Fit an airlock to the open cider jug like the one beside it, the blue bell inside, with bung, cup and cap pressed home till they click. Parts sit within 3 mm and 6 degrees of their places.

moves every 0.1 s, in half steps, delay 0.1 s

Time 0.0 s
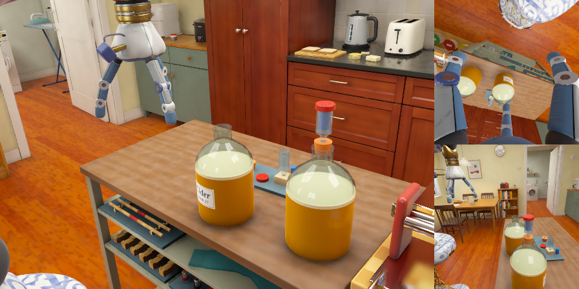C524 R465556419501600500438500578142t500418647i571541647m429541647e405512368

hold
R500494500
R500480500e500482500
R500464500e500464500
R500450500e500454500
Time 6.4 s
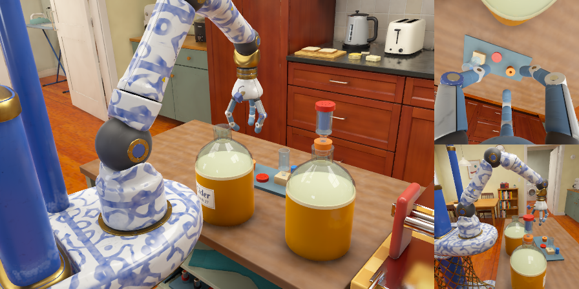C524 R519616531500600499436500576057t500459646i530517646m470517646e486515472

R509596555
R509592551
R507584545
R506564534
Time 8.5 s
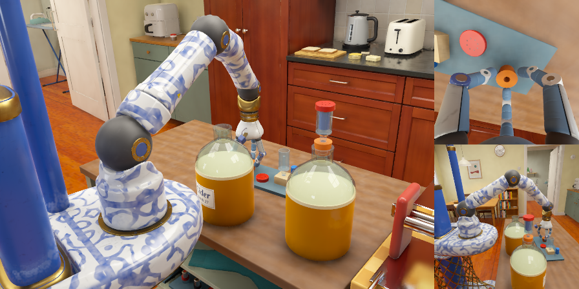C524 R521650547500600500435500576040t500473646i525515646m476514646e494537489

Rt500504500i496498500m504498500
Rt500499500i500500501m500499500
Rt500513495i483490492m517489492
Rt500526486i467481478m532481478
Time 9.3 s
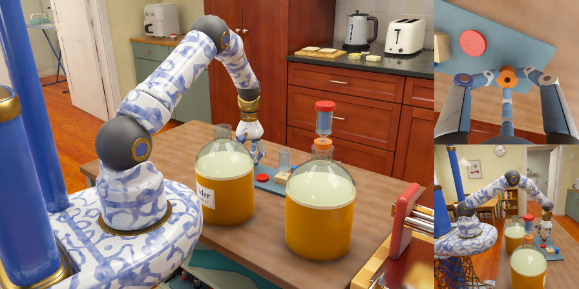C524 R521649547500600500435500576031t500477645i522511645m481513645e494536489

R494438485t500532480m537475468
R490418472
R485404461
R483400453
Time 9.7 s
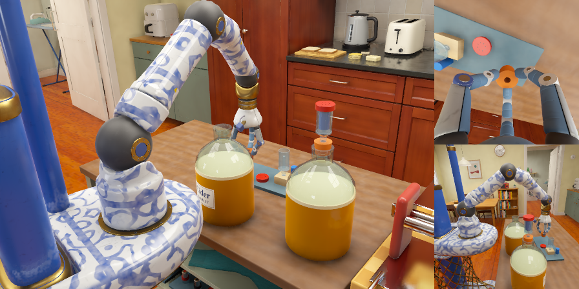C524 R519633541500600501435500576031t500477645i522512645m481513645e490525481

R479400448
R478402444
R478402440
R477404438
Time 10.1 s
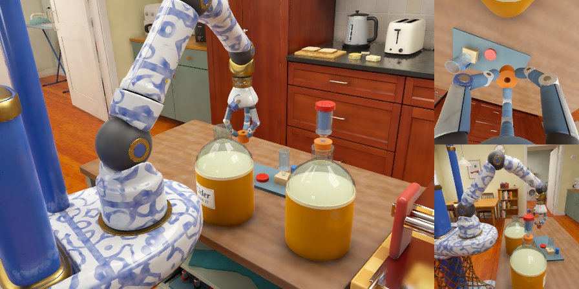C524 R514613530501600501435500576031t500477645i522512645m481513645e482510467

R476408436i459479467
R474412433
R472414427
R470416423
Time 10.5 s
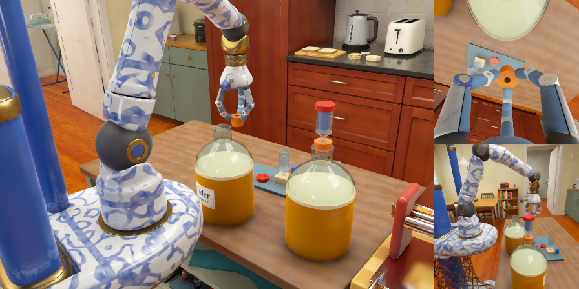C524 R509594516501600501435500576031t500477645i522512645m480513645e470500452

R469426420
R467436416
R468456418
R470478422
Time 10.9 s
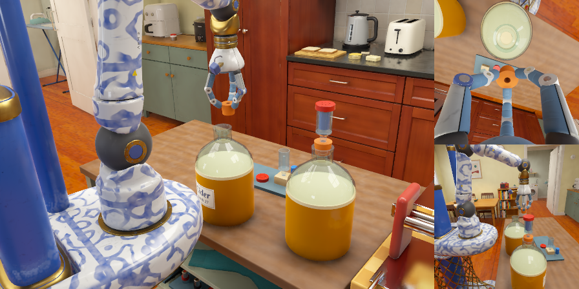C524 R502582499501600501435500576031t500477645i522512645m480513645e455495438

R478498440
R486510458
R493510479
hold
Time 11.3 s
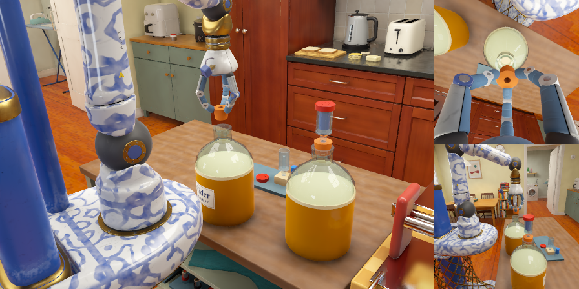C524 R499582490500600501435500576031t500477645i522512645m480513645e448494432

hold
hold
R503502497
R505506491t500533480i458478466m538474467
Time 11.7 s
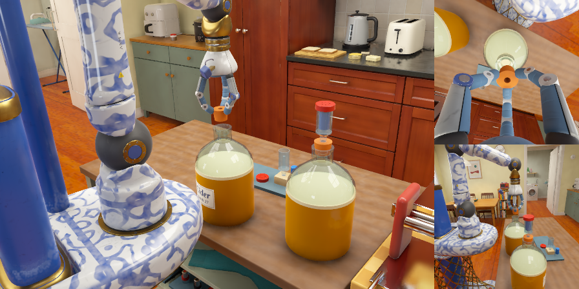C524 R499583489500600500435500576031t500477645i522512645m480513645e448494432

R504516494
R501524497
R500526500
R500524500
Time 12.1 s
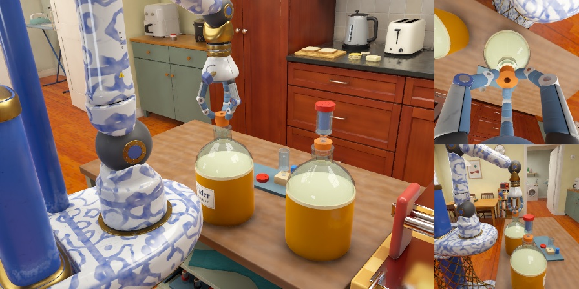C524 R499587489500600500435500576031t500477645i521512645m480512645e449494433

R500522500
R500522500
R500524500
R502526499
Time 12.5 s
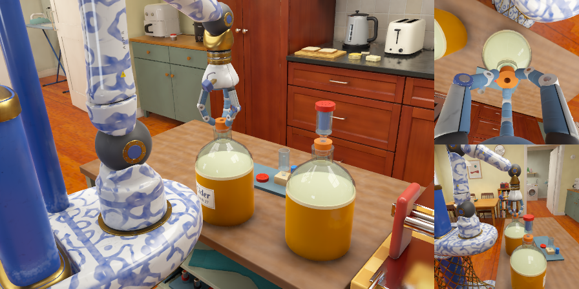C524 R499591489500600500435500576031t500477645i521512645m480512645e450494434

R503528501
R503528501t500533479i460477467m540476466
R503528501
hold
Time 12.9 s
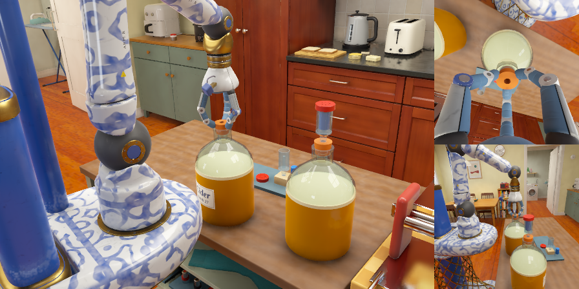C524 R499593489500600501435500576030t500478644i521513644m480512644e451494435

Rt500532480i461477468m539477467
hold
R503522501t500525487i468481479m532481479
R500510500t500509496i488493495m512493495
R500500500t500499500i500500501m500500501
R500498500t500499500m500500501
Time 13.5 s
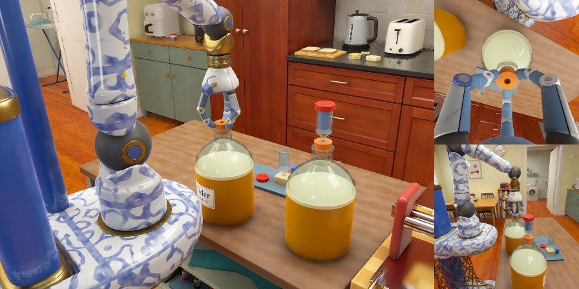C524 R499592489500600500435500576033t500476644i522513645m479513645e451494434

Rt500499500i500501500m499500500
Rt500499500i501501500m499500500
Rt500495500i504502500m495503500
Rt500485501i512506500m487507500
Rt500484502i512506501m487507501
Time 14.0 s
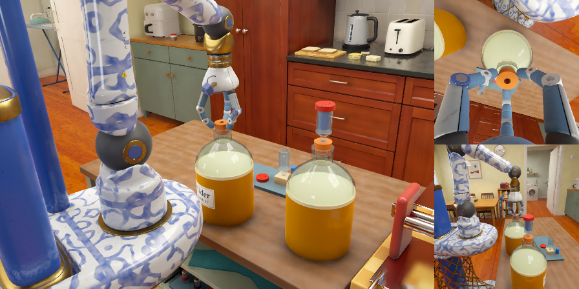C524 R499592489500600500435500576046t500469645i527516645m473516646e451494435

Rt500489502
Rt500496501
R500494500
R500480500
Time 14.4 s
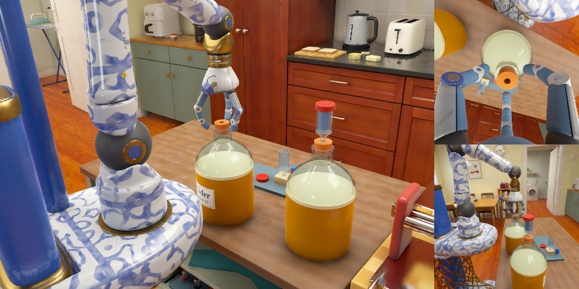C524 R499592489500600500435500576067t500458647i536521646m464521646e450494434

R503468501
R512466508
R529470520
R552480538
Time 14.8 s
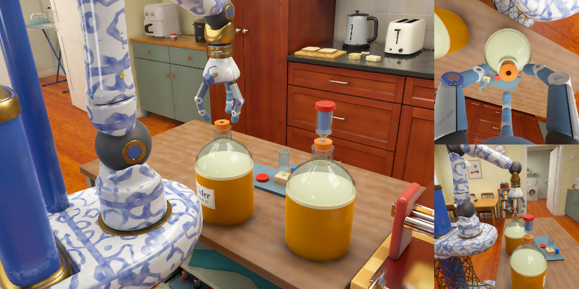C524 R502585491500600500435500576067t500458647i536521646m464521646e451494435

R572492553
R584512561500502500500
R587530562
R583546559502502499500
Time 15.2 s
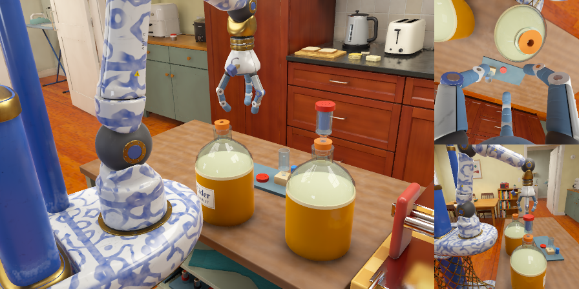C524 R518586502499600499436500577067t500458647i536521646m464521646e467498446

R581558558502504499500
R574570554
R568578551
R562586547501502497500
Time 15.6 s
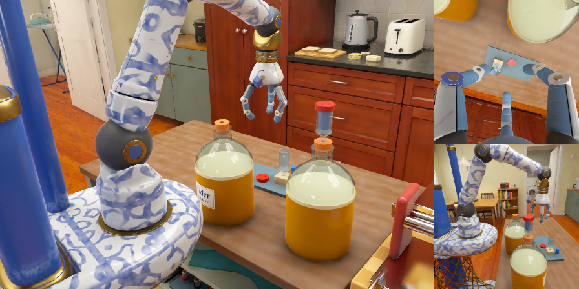C524 R534600514499600499437500578067t500458647i536521646m464521646e484507459

R556590543
R547592536
R536586526
R523566516
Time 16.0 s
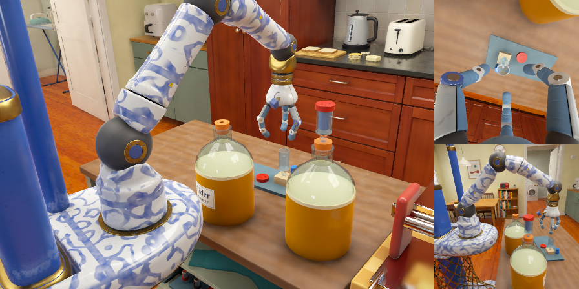C524 R544618521499600499438500578067t500458647i536521646m464521646e496519468

R513542510
R506520504
hold
hold
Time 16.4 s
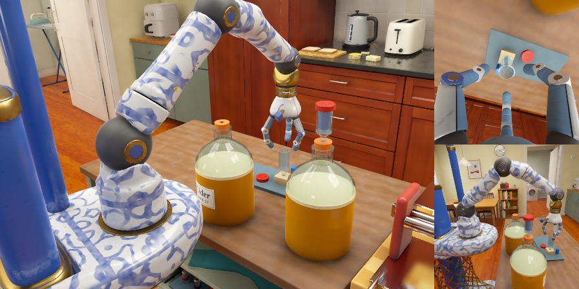C524 R546624523500600500438500578067t500458647i536521646m464521646e498523470

R499500498
R499506498t500504500i497498500m503498500
R497522497t500505500i496498500m504498500
R497538497t500505500m504498500
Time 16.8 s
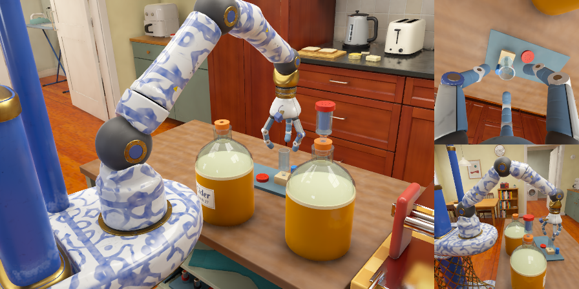C524 R545626522500600500438500578062t500461647i534520646m466520646e499523470

R497544499t500505500i496498500m504498500
R500542500t500505500i496498500m504498500
R500534500t500505500i496498500m504498500
R500522500t500505500i496498500m504497500
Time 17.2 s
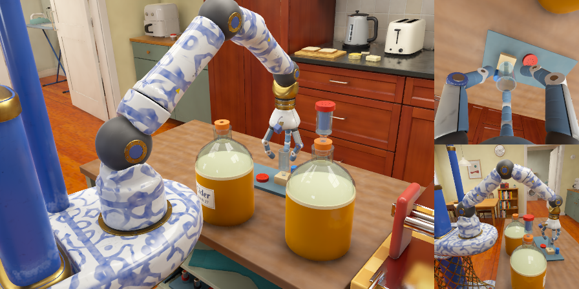C524 R545634522500600500438500578051t500468647i529517646m470517646e501526472

Rt500505500i496498500m504497500
Rt500505500i497498500m504498500
R500500500t500505500i497498500m504498500
Rt500505500i497498500m504498500
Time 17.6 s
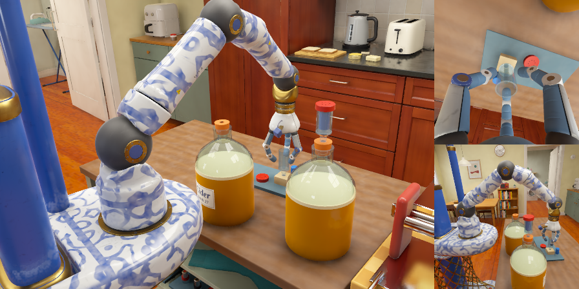C524 R545636522500600500438500578041t500474647i526515646m475515646e501527473

Rt500505500i497498500m504498500
Rt500505500i497498500m504498500
Rt500505500i497498500m504498500
Rt500500499i497498500m500499500
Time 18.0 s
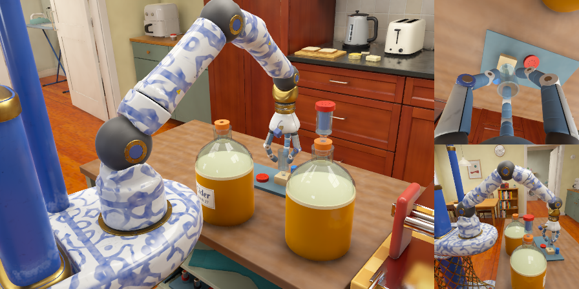C524 R545636522500600500438500578032t500479647i522513646m478513647e501527473

Rt500499500i496498501m499500500
Rt500507497i494496497m508495496
Rt500517493i485491492m519489491
Rt500518492i483490490m521488489
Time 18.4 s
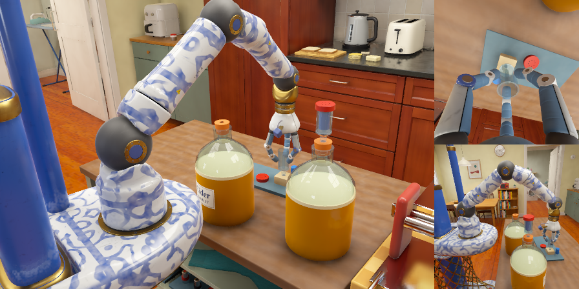C524 R545636522500600500438500578029t500480646i520512646m479513646e501527473

R500494500t500516493m520488490
R500480500
R498460501
R497432497
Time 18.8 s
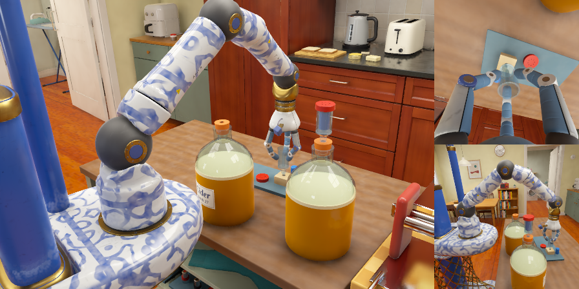C524 R545632522500600500438500578028t500481646i520512646m479513646e500525472

R493410494
R483398486i482490491
R473398479t500518492i480488489m522486488
R464398472t500520490i477487487m525485486
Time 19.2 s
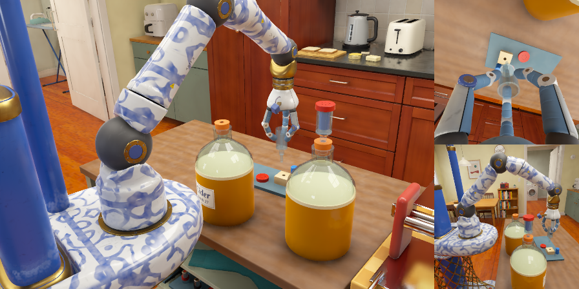C524 R542612520500600500438500578028t500481646i520512646m479513646e493515465

R456400469t500521489i476486485m526484484
R450404465
R448408462
R444410457
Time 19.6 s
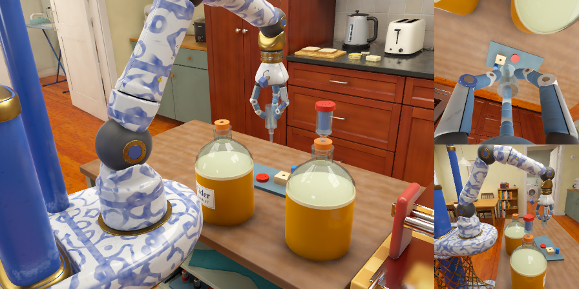C524 R532592513501600500438500578028t500481646i520511646m480512646e481504455

R439414455
R434420455
R432424451
R428430447
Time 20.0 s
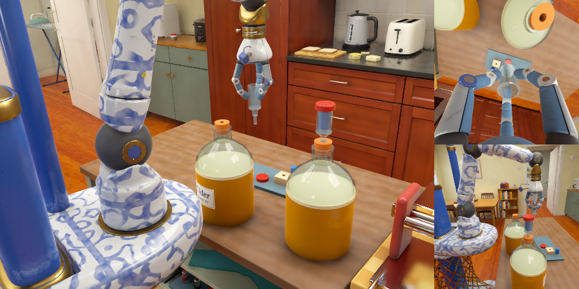C524 R519575503501600500438500578028t500481646i520511646m480512646e465497444

R426440446
R425456444
R431472448
R447490460
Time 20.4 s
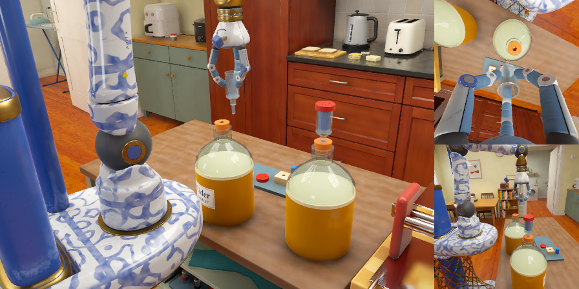C524 R503565492501600501438500578028t500481646i520511646m480512646e448494433

R464502474
R484504489
Rt500517492i480490489m522486488
R500500500t500514493i483491491m519488490
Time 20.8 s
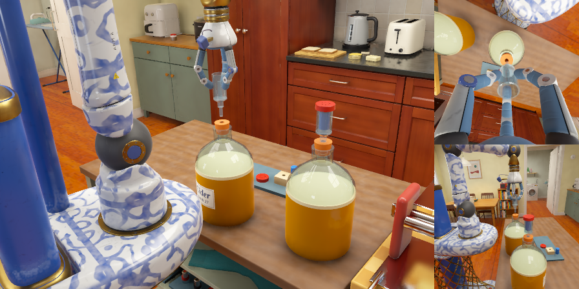C524 R499566488500600500438500578028t500481646i520512646m479512646e444494430

hold
R500504500t500518491i478488488m523486487
R503516497t500520490i476487486m525484485
R503526497501500502500m526484485
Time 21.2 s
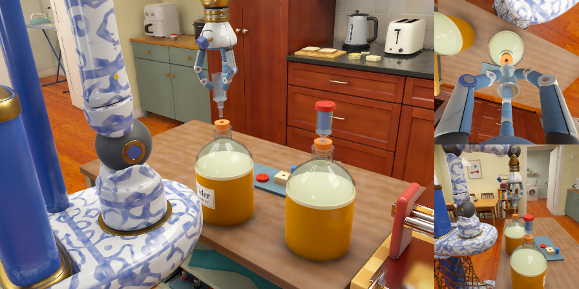C524 R499567488500600500438500578028t500481646i520512646m479512646e444494430

R501526497
R502522499
R500522500
R500524500
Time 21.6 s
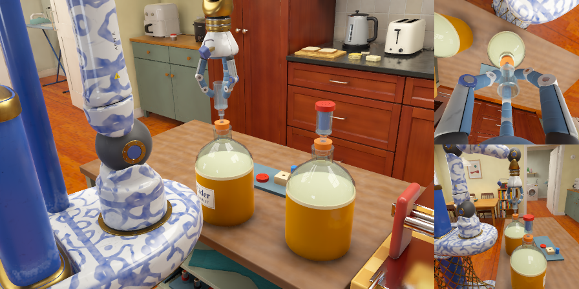C524 R499572488499600500438499578028t500481646i520512645m479512646e445494431

R500524500
R500524500
R500524500
R500526500t499521489i475486485m527484484
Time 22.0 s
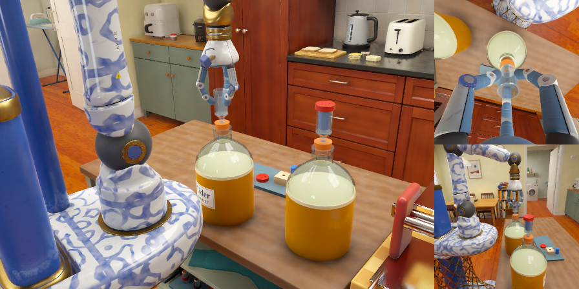C524 R499576488499600501438499578028t500481646i519512645m479512646e446494431

R501532502t500524487i473484483m530482481
R501534502t500526485i470482480m533481478
R501534502t500528483i468481478m534480476
hold
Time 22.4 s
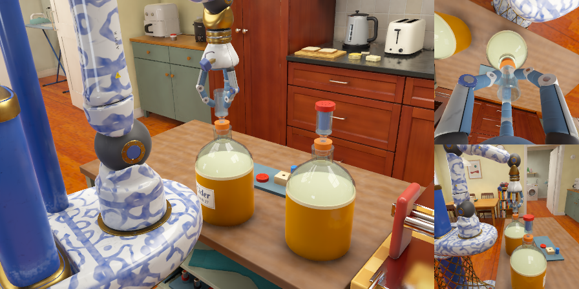C524 R499578488500600501438499578027t500482645i520511644m480512645e446494431

Rt500527484
hold
R501522502t500518491i477487488m524486487
R498510501t500504498i494497498m506496498
R498500501t500499500i500500501m500500501
R498500501t500499500i501500500m499500500
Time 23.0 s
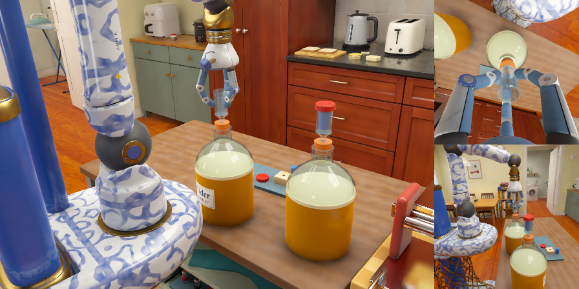C524 R499578488499600501438499578030t500480645i521512645m478512645e446494431

Rt500499500i501501500m499501500
Rt500499500i501501500
R500500500t500491500i506504500m495504500
Rt500484500i510506501m490507500
